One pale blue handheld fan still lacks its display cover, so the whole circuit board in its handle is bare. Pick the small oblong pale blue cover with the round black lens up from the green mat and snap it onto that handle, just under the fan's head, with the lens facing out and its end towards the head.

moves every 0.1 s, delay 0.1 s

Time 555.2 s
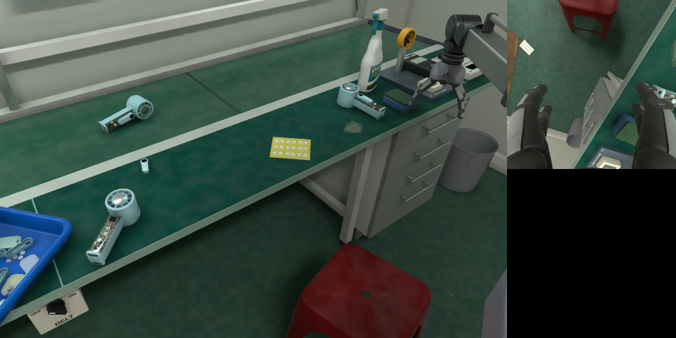C538 R645647516500600500413500549126t518426647i518574647m482574647r482426647e643585491

hold
R494500499t500506500i500494500m500494500r500506500
R486500498500498500500t500512500i500489500m500489500r500511500
R472500495500497500500t500511500i500489500m500489500r500511500
R460500493500496500500t500509499i500489499m500489499r500511499
R451500491500495500500t500506500i500489500m500489500r500511500
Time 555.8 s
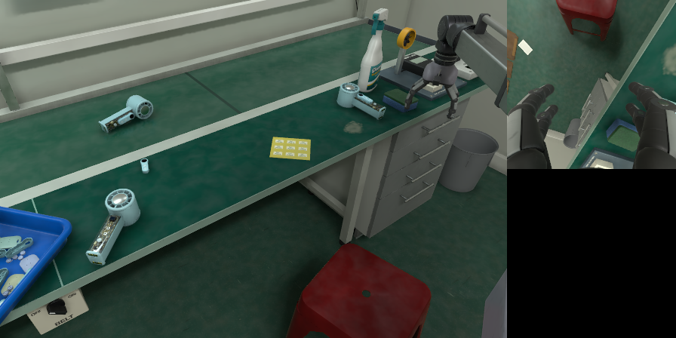C538 R634647514500600500411500546106t518439647i518561647m482561647r482439647e633585489

R447500491500494500500t500505500i500489500m500489500r500511500
R444500490500494500500t500506500i500488500m500488500r500512500
R444500490500495500500t500507500i500489500m500489500r500511500
R445500491500495501500t500508500i500489500m500489500r500511500
R446500491500494501500t500508500i500488500m500488500r500512500
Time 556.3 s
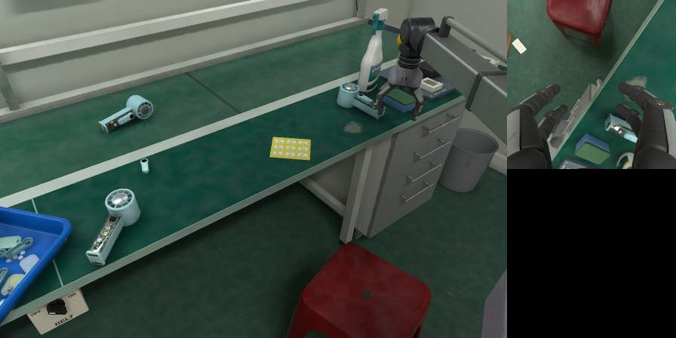C538 R606647509500600500407500537079t518449647i518544647m482544647r482456647e608585484

R445500491500494500500t500508500i500488500m500488500r500512500
R444500490500494500500t500509500i500488500m500488500r500512500
R444500490500494500500t500509500i500488500m500488500r500512500
R444500490500494501500t500511500i500495500m500495500r500505500
R445500491500494501500t500512500i500494500m500494500r500506500
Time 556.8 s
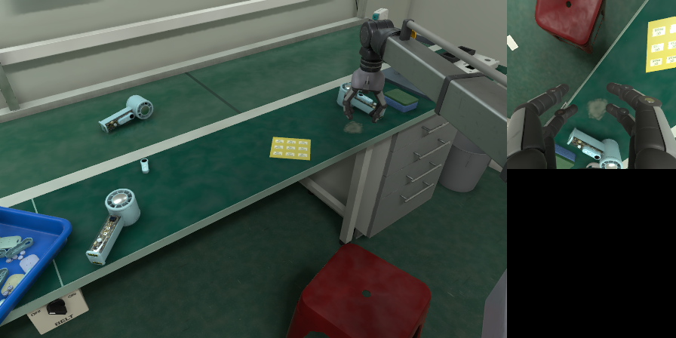C538 R577647503500600500404500527049t518463647i518528647m482528647r482472647e583585479

R444500491500494500500t500512500
R444500490500495500500t500504499i500491498m500491498r500509498
R446500490500495500500t500514496i500476492m500476492r500524492
R446500491500494501500t500502499i500497499m500497499r500503499
R445500491499494501500t500511498i500491497m500491497r500509497
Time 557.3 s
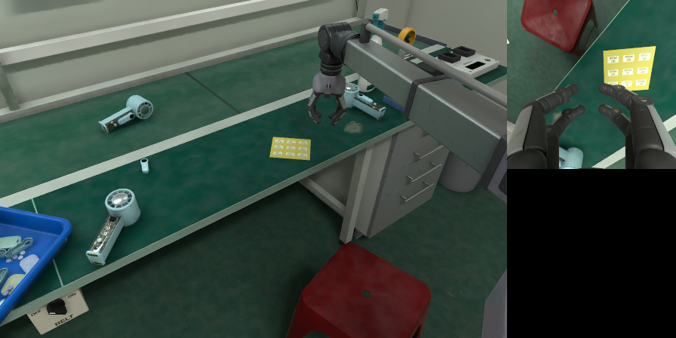C538 R548647498500600500401500516016t518479644i518511643m482511643r482489643e557585474

R445500491499494500500t500496502i500513504m500513504r500487504
R444500490500494500500t500497502
R445500490500495501500
R446500490500495501500
R445500491500494500500
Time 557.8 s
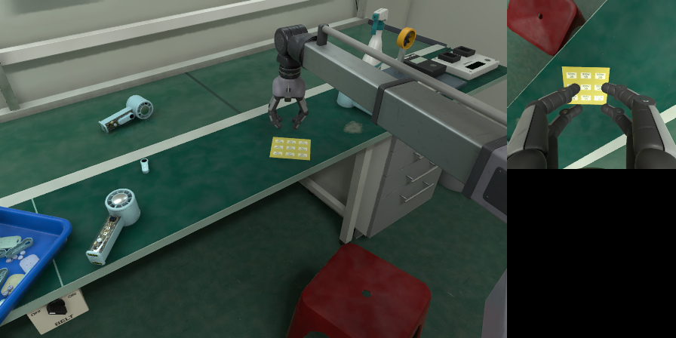C538 R519647492500600500400500506032t518476647i518524647m482524647r482476647e531585470

R445500491500494500500
R444500491500494500500
R445500490500494501500
R445500490500494501500
R444500490500494500500
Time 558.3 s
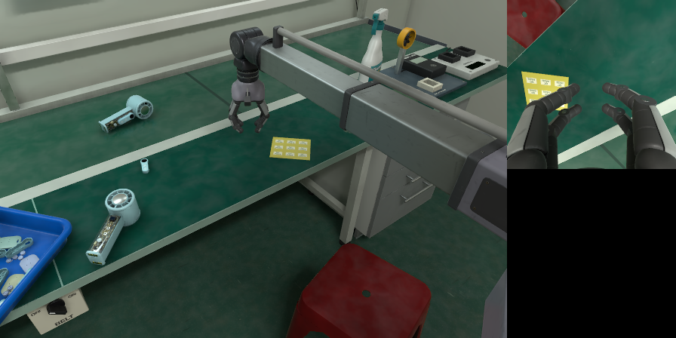C538 R490647487500600500400500495032t518476647i518524647m482524647r482476647e504585466

R445500491500495500500
R444500490500495500500
R445500490500494501500
R445500491500494501500
R444500491500494500500
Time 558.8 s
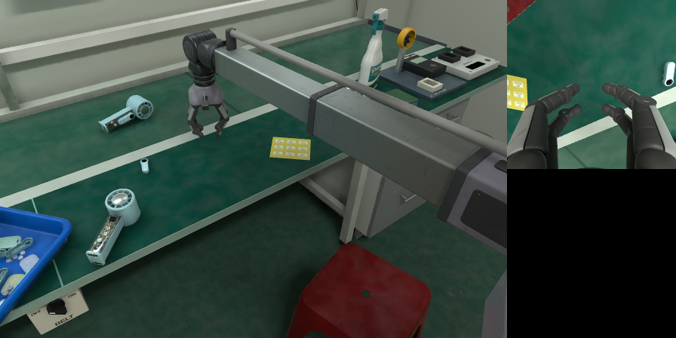C538 R461647482500600500401500485032t518476647i518524647m482524647r482476647e478585463

R444500490500494500500
R446500490500494500500
R444500490500494501500
R446500491500495501500
R449500491500495500500
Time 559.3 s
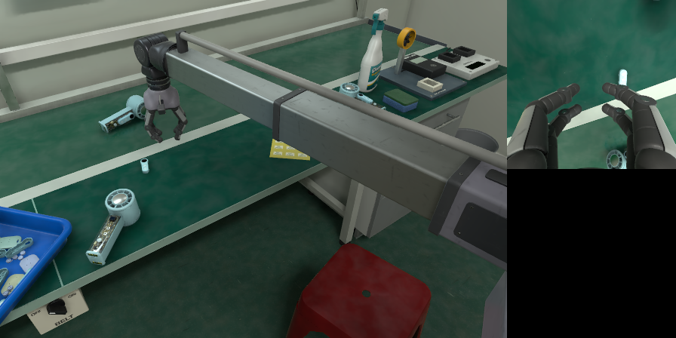C538 R432647476500600500403500475032t518476647i518524647m482524647r482476647e450585459

R464500493500496500500
R483500497
hold
hold
hold
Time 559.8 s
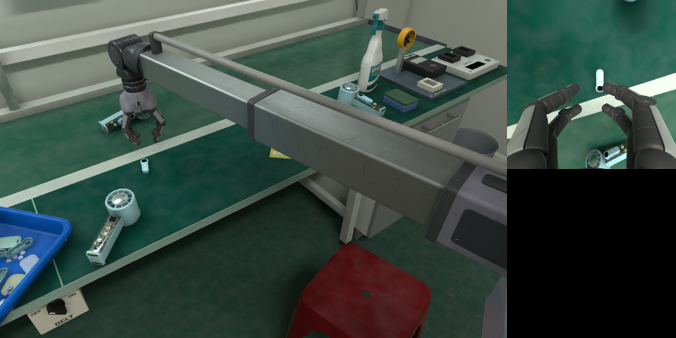C538 R423647474500600500404500472032t518476647i518524647m482524647r482476647e441585457

hold
R500500500
R499500499
hold
R499500499
hold
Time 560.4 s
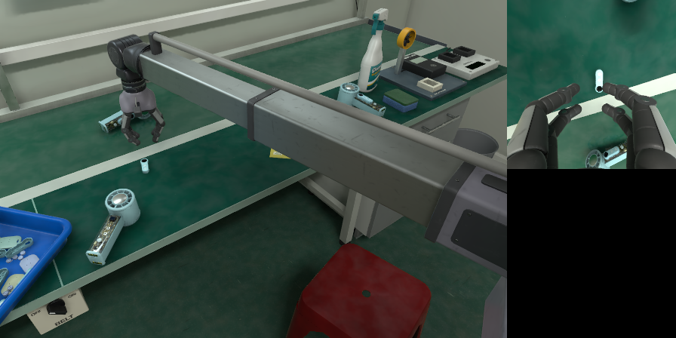C538 R422647474500600500404500472032t518476647i518524647m482524647r482476647e441585457

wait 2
R500502500
R500508500e501508500
R500517500e501516500
R500525500e501522500
R500530500e501524500
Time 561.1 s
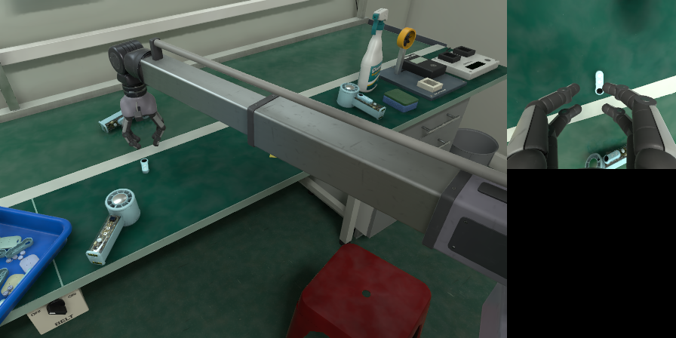C538 R422653474500600500404500472032t518476647i518524647m482524647r482476647e441591457

R500530500e501523500
R500529500e501523500
R500528500e501523500
R500522500e501522499
R500512500e501513499
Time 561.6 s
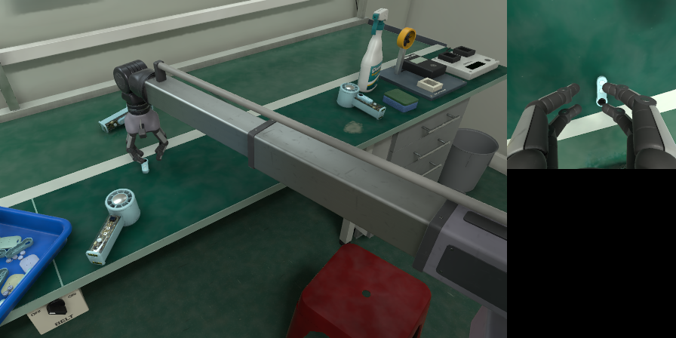C538 R423665474500600500404500472032t518476647i518524647m482524647r482476647e441604457

hold
R500499500
hold
hold
R495500500503500501500
R490499499505499502500
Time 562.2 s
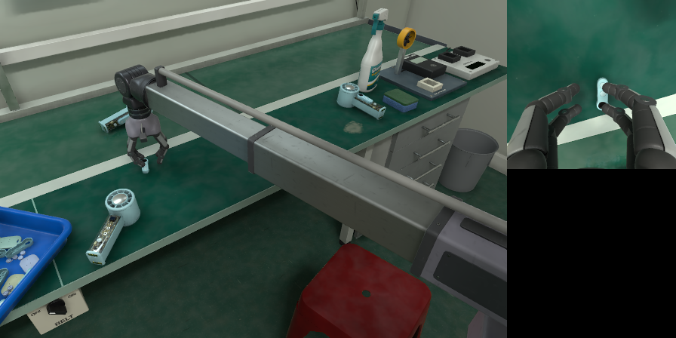C538 R422666474500600500404500472032t518476647i518524647m482524647r482476647e441605457

R487499498506499502500
R488499500505499502500
R492500500503500501500
hold
hold
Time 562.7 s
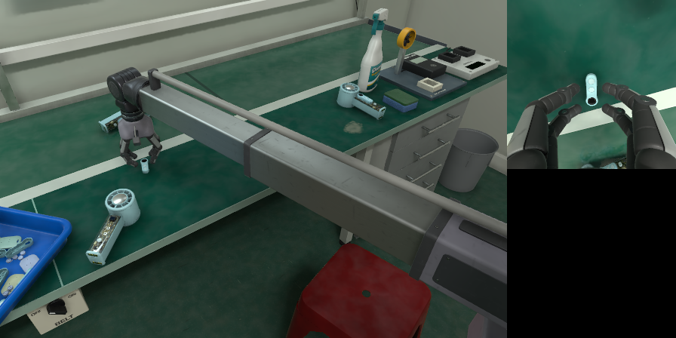C538 R417666474497600508404500471032t518476647i518524647m482524647r482476647e438604453

hold
R500503500
R500508500e500508499
R500515500e500514499
R500516500e500516499
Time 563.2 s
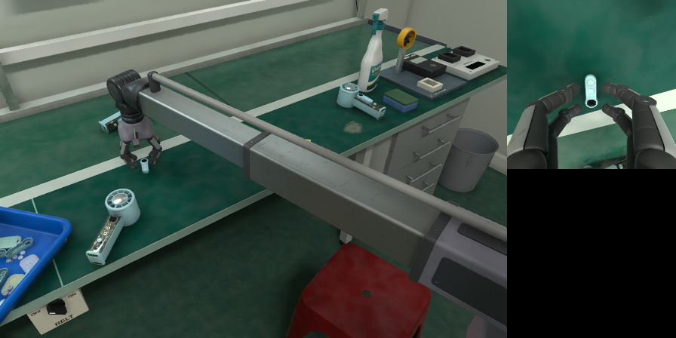C538 R417669474497600508404500471032t518476647i518524647m482524647r482476647e438607452

R500512500e500512499
hold
hold
hold
R500500500
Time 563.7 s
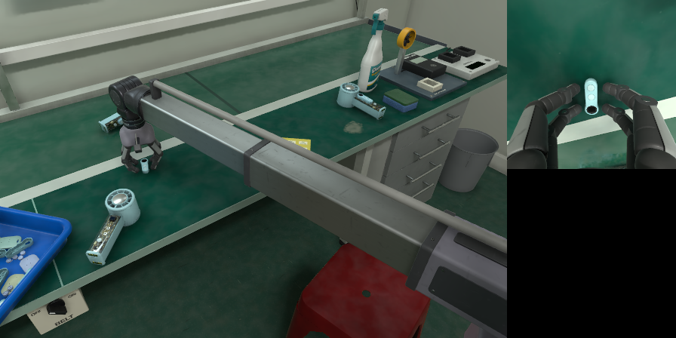C538 R417671474497600508404500471032t518476646i518525646m482524647r482476647e438610453

R500499500
hold
R500499500t500499500
hold
hold
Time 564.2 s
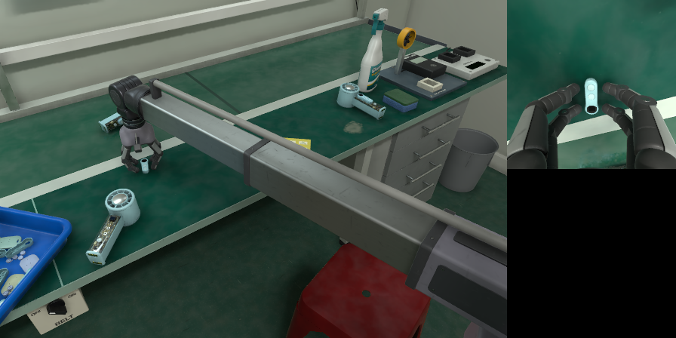C538 R417671474497600508404500471033t518475647i518524647m482524647r482476647e438610453

Rt500505500i500495500m500495500r500504500
Rr500505500
Rt500505500i500495500m500495500r500505500
Rt500505500i500495500m500495500r500505500
Rt500501500i500498500m500498500r500502500
Rt500502499i500496499m500496499r500504499
Rt500502499i500496499m500496499r500504499
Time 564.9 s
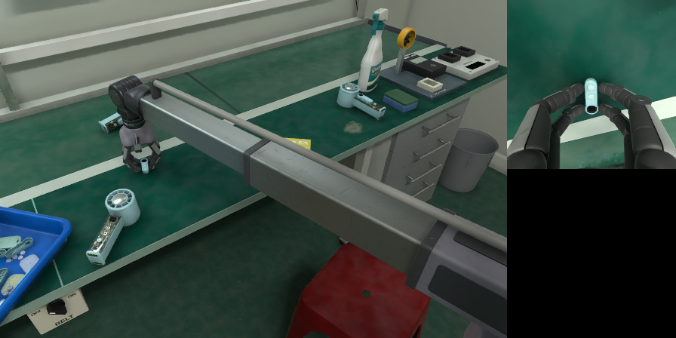C538 R417671474497600508404500471018t518483646i518516646m482518647r482482647e438610453

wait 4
Rm500496499
hold
hold
R500498500r500504499
R500493500e500493499
R500485500e500485499
R500477500e500480499
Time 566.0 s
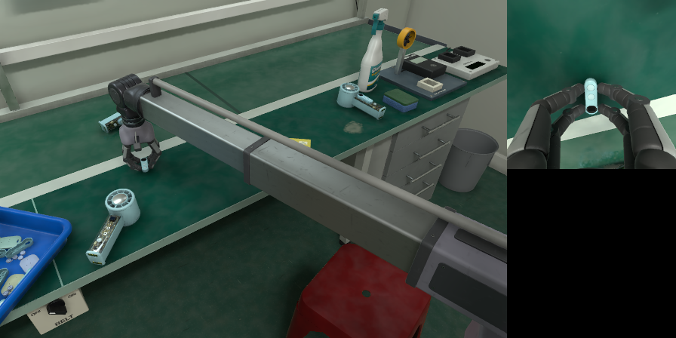C538 R417668474497600508404500471017t518483646i518516646m482517647r482482647e438607453

R500471500e501477498
R500469500e501477498
R500470500e501477498
R500471500e500477499
R500473500e500477500
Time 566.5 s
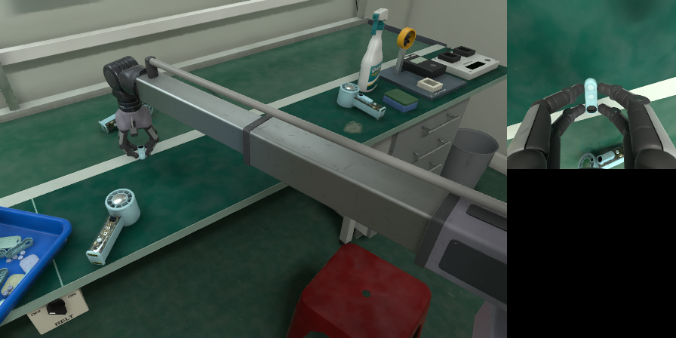C538 R417656474497600509404500471017t518483646i518516646m482517647r482482647e438594452

R500480500e500480500
hold
hold
hold
hold
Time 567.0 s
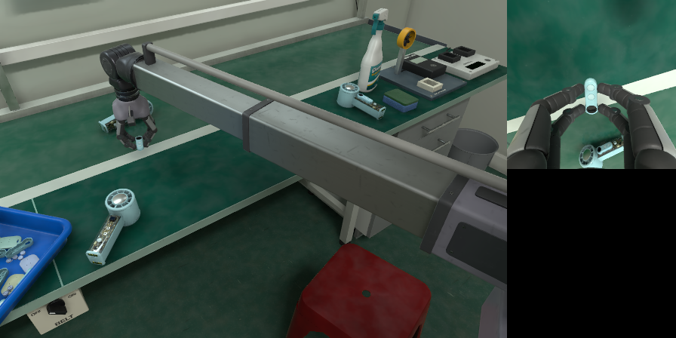C538 R417651474497600508404500471017t518483646i518516646m482517647r482482647e438589453

hold
R499500492501501500500
R499500484501503500500
R498499471501505500500
R498499464501507500500
R498499458502508500500
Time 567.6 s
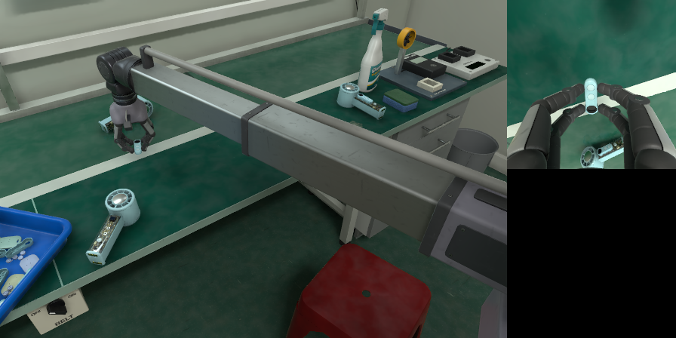C538 R417651465497599510403500476017t518483646i518516646m482517647r482482647e438589442

R498499456502508500500
R498500455501508500500
R497500455501508500500
R497500454502509500500
R497500454502509500500
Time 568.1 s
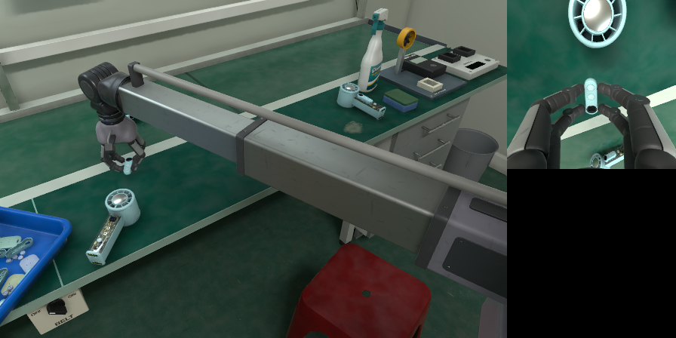C538 R416650443499599513400500490017t518483646i518516646m482517647r482482647e437589418

R498500455502508500500
R497500456501508500500
R497499455501508501500
R497499454502508501500
R498499456502508500500
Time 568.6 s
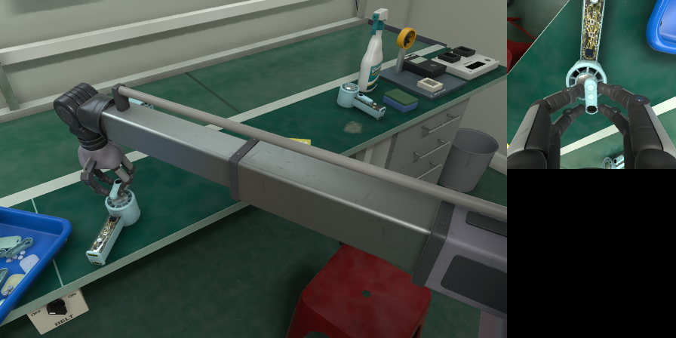C538 R415650419500599516400499506017t518483646i518516646m482517647r482482647e436589394

R498500460501508500500
R498500468501506500500
R499500479501504500500
R499500489
hold
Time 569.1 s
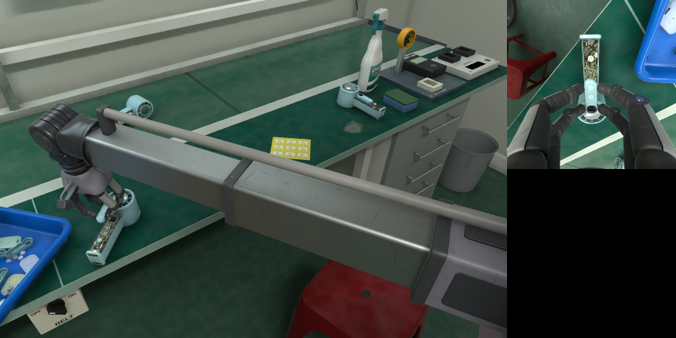C538 R414650402502598519401499516017t518483646i518516646m482517647r482482647e435589380

hold
hold
R500500500
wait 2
R500500501
hold
R499500501
hold
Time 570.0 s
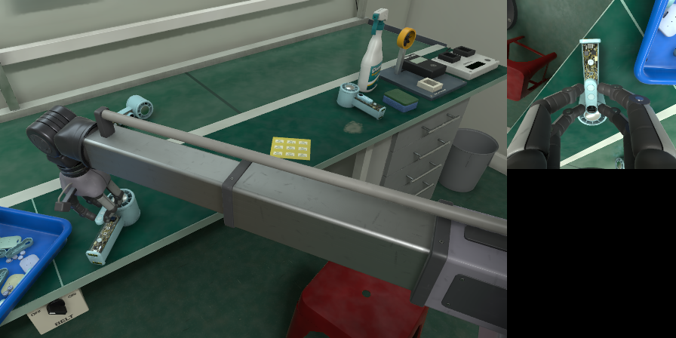C538 R414650403502598519401499516017t518483646i518516646m482517647r482482647e435589380

hold
hold
R500503500
R500509500e501509500
R500517500e501517500
R500522500e501521500
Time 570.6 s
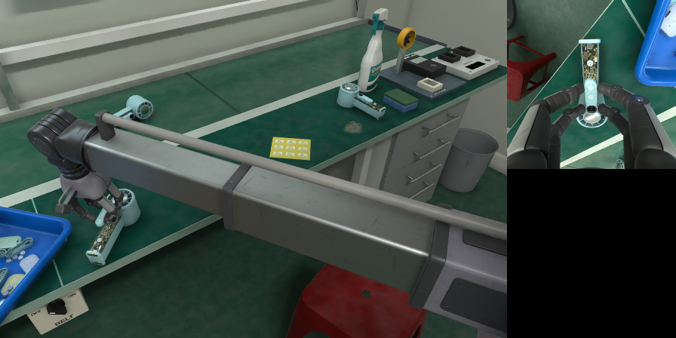C538 R414653403502598519401499516017t518483646i518516646m482517647r482482647e435593380

R500521500e501521500
R500514500e501514500
hold
Ri500500501
R500501500500500500500
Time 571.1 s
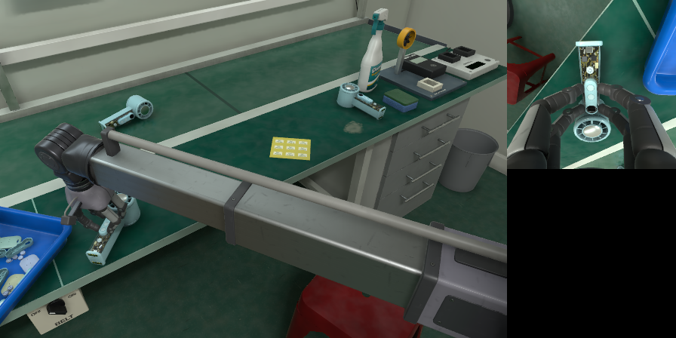C538 R414659403502598518401499516016t518483646i518515645m482517647r482482647e435599380

hold
hold
Rt500501500m500498499r500502499
Rt500501500i500499500m500499500r500501500
Rt500499500i500501500m500501500r500499500
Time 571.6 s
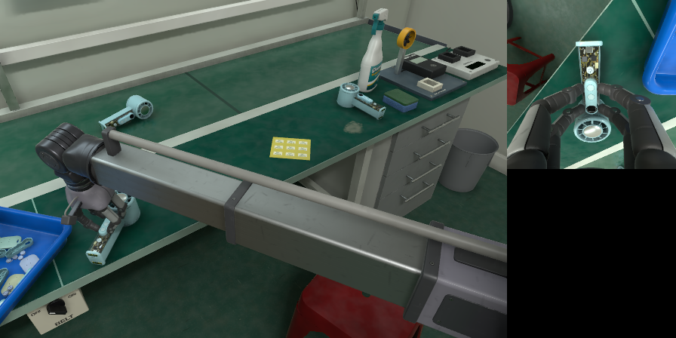C538 R414659402501598518401498517017t518483646i518516645m482517647r482482647e435599380

Rt500498500i500502500m500502500r500498500
R500500500t500497500i500503500m500503500r500497500
Rt500497500i500504501m500503500r500497500
Rt500496500i500506501m500504500r500496500
Rt500498500i500506501
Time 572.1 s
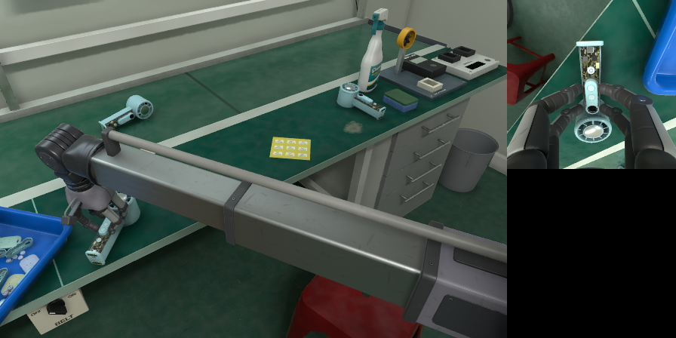C538 R414659402502598519401499517023t518479646i518518645m482521647r482478647e435599380

Ri500506501
Rm500502500
Rt500499500i500501501m500501500
hold
hold
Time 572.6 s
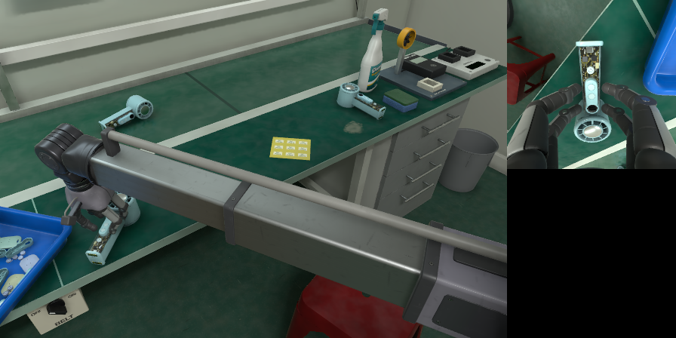C538 R414659402502598519401499516030t518477646i518523646m482523647r482476647e435599380

R500499500
R500495500e500495500
R500490500i500501500e500490500
R500488500e500488500
R500492500e500492500
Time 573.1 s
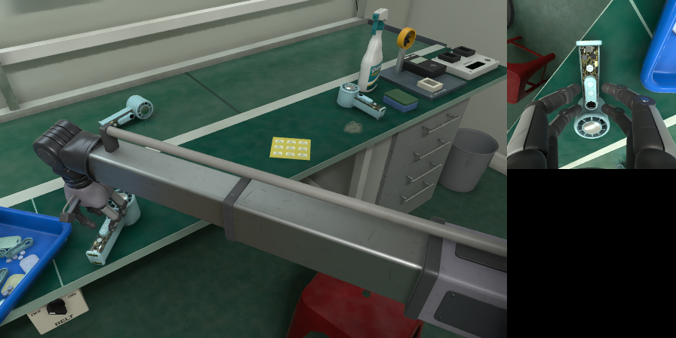C538 R414656402502598519401499516030t518477646i518523647m482523647r482476647e435595380

hold
hold
hold
Ri500498500m500498500r500502500
R500500500499500500500t500504501i500495500m500495500r500506500
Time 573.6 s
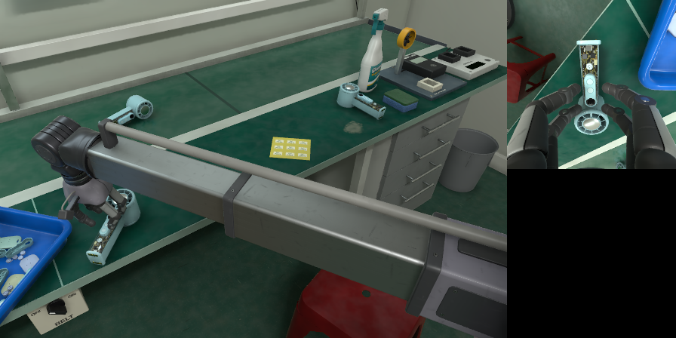C538 R414655402502598519401499516030t518477646i518524647m482523647r482476647e435595380

R501501501498500500500m500495500
R501501501497500500500t500504500i500495500m500495500r500506500
R500501501496500501500t500506500i500495500m500495500r500506500
R499501500496500501500t500506500i500495500m500495500r500506500
R500501500496500500500t500505500i500495500m500495500r500506500
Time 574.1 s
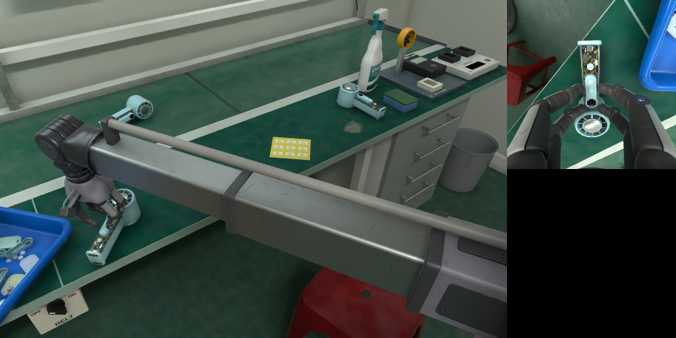C538 R414656403501599513401499517016t518485647i518516647m482516647r482485647e436595383

R500501500497500500500t500506500i500495500m500494500r500506500
R500501501498500500500t500506500i500495500m500494500r500506500
R500500501498500500500t500505500i500495500m500494500r500506500
R500500500t500506500i500495500m500494500r500506500
Ri500495500m500495500
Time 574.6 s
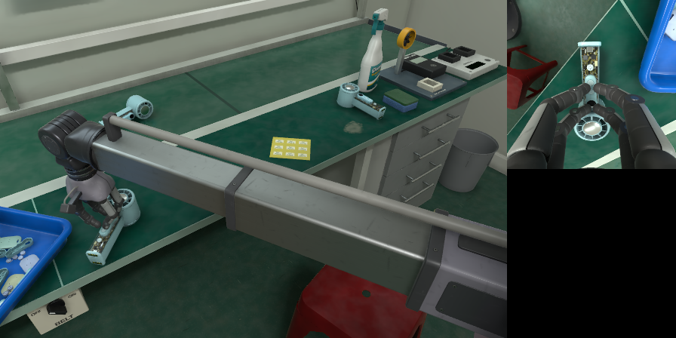C538 R414656403501600509401500517001t518493647i518509647m482508647r482493647e435595386

Ri500495500
Rt500509496i500487494m500486493r500515493
Rt500514492i500480489m500478488r500521488
R500503500t500508496i500489495m500487494r500512494
R500507500t500504498i500495498m500493497r500506497e501508500
R500511500t500503498i500496498m500494497r500505497e501510500
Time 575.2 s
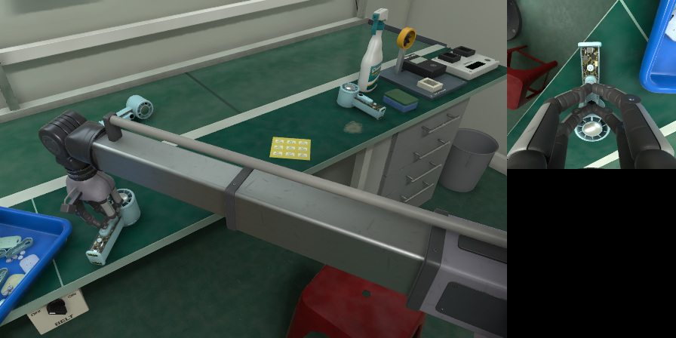C538 R414657403501600509401500517000t518495647i518507647m482506647r482495647e435596386

R500508500t500505498i500493497m500492497r500508497e501508500
Rt500517491i500475486m500473485r500526485
Rt500528481i500460471m500459470r500539470
R497504502t500531477i500455464m500454463r500544463
R497504503500500500500t500531478i500455465m500455464r500543464
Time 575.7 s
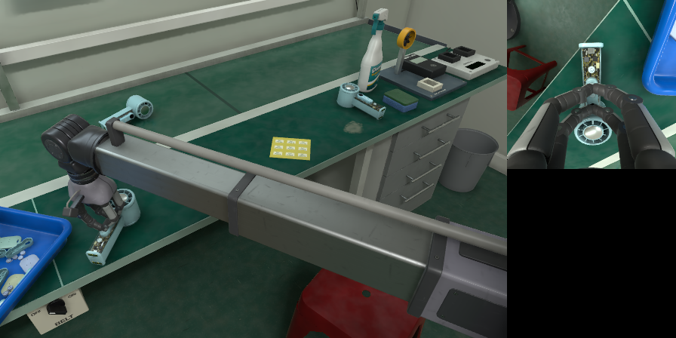C538 R414658402501600510401499516000t518498644i518507645m482505645r482496645e435598386

hold
Ri500456466m500456465r500543465
hold
R497502503
R497495503e499492501
R497486503e499483501
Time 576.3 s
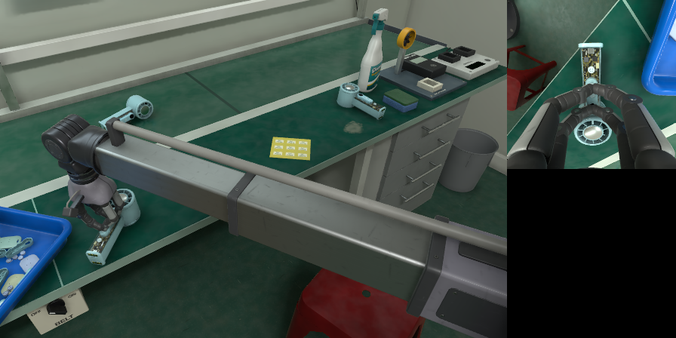C538 R414658403500600510401499516000t518498645i518507645m482505645r482496645e436597386

R499476502m500456464e499477500
R502472499i500455465r500544464e500476499
R500476499e500476500
R499484500e499483500
R500492500
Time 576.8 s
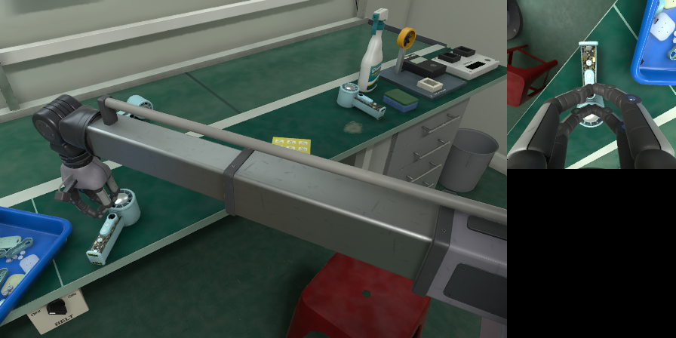C538 R413646403501600510401499516000t518498645i518507646m482505645r482496646e435585386

hold
Rt500527481i500460469m500460469r500540468
Rt500521486i500467478m500467478r500533477
Rt500514491i500475486m500476485r500524485
Rt500509494i500482491m500482490r500517490
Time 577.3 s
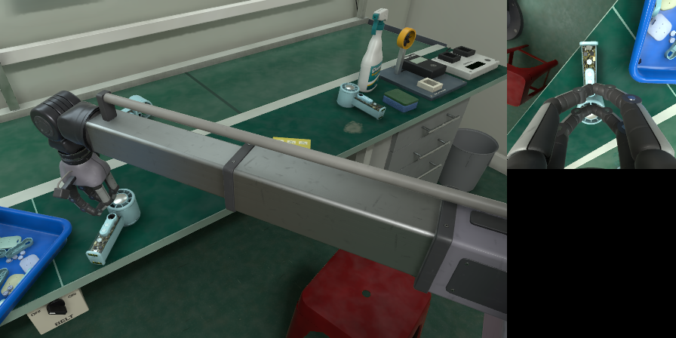C538 R413646403501600510401499516000t518497645i518507646m482505646r482496646e435585386

Rt500502497i500491495m500491494r500508494
Rt500483501i500512500m500513500r500487500
Rt500470501i500530502m500531501r500469501
Rt500468501i500533502m500534502r500467502
Rt500479500i500524501m500524501r500476501
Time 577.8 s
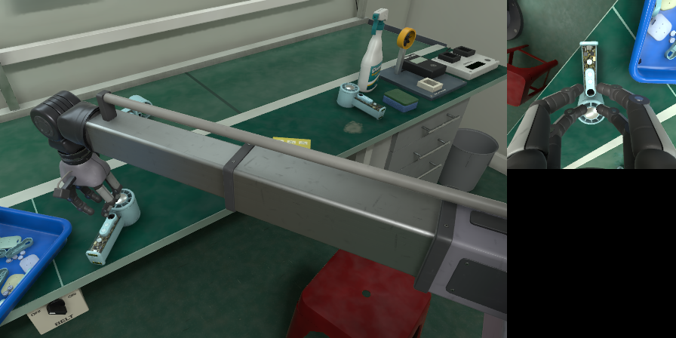C538 R413646403501600510401499516042t518470646i518528647m482528647r482472647e435585386

Rt500492500i500510500
Rt500499500m500502500r500497500
Rt500501500r500500499
Ri500499500m500499500r500501500
Rt500502500m500499500
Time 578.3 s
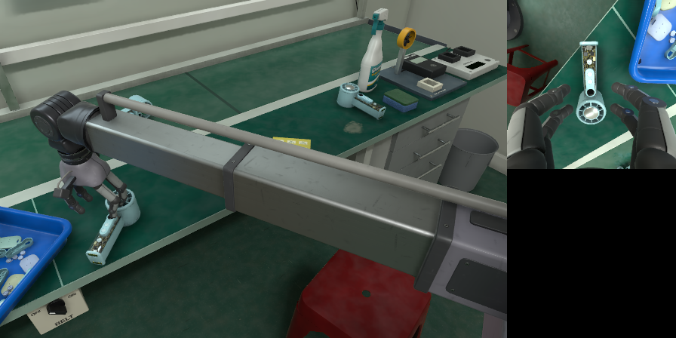C538 R413646403501600510401499516060t518462646i518538647m482538647r482462646e435585386

Rm500499500r500501500
Ri500499499
Rm500499500r500501500
Rt500501500i500499499m500498500r500501500
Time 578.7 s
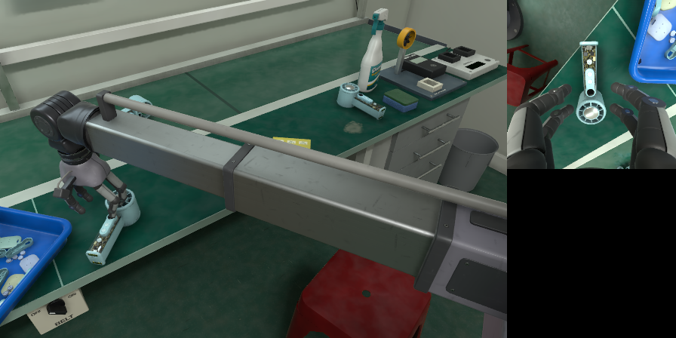C538 R413646403501600510401499516057t518464646i518536647m482537647r482463646e435585386

Ri500499500
Rm500499500r500501500
hold
hold
hold
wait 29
done
